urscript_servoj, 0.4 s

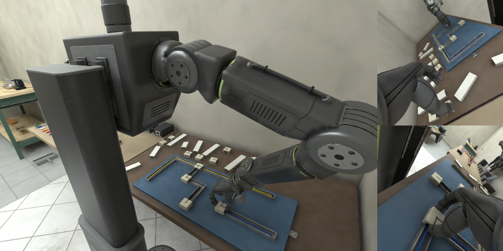R joints 7 75 -74 117 82 -22 -72, 178 -230 27, -1 0 -100, -3 100 0, 31, tips 12 15 105, 19 59 105, 6 58 105, -8 35 47, -18 35 43. L joints 67 80 -104 104 122 -44 -88, 361 320 139, 0 0 -100, -9 100 0, 50, tips 13 -8 105, 20 -71 105, 5 -70 105, -9 -34 56, -18 -33 50. Torso joints 875. Base. Camera -282 -465 580, 72 56 -42, 60 -80 -5
servoj([0.1294, 1.3053, -1.2965, 2.0418, 1.4358, -0.3844, -1.2491]) # right
rq_move(158) # right
set_thumb([0.012, 0.015, 0.105]) # right
set_index([0.019, 0.059, 0.105]) # right
set_middle([0.006, 0.058, 0.105]) # right
set_ring([-0.008, 0.035, 0.047]) # right
set_little([-0.018, 0.035, 0.043]) # right
servoj([1.1662, 1.3956, -1.8073, 1.8121, 2.1337, -0.7618, -1.5294]) # left
rq_move(96) # left
set_thumb([0.013, -0.008, 0.105]) # left
set_index([0.020, -0.071, 0.105]) # left
set_middle([0.005, -0.070, 0.105]) # left
set_ring([-0.009, -0.034, 0.056]) # left
set_little([-0.018, -0.033, 0.050]) # left
set_torso([0.875])
set_base([0.000, 0.000, 0.0000])

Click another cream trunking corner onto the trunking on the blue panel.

servoj([0.1270, 1.2985, -1.2976, 2.0386, 1.3875, -0.3803, -1.2104]) # right
rq_move(204) # right
set_thumb([0.015, 0.039, 0.099]) # right
set_index([0.018, 0.048, 0.102]) # right
set_middle([0.005, 0.046, 0.101]) # right
set_ring([-0.008, 0.034, 0.048]) # right
rq_move(95) # left
set_thumb([0.012, -0.008, 0.104]) # left
set_middle([0.005, -0.071, 0.105]) # left
set_ring([-0.009, -0.034, 0.055]) # left
set_little([-0.017, -0.033, 0.050]) # left
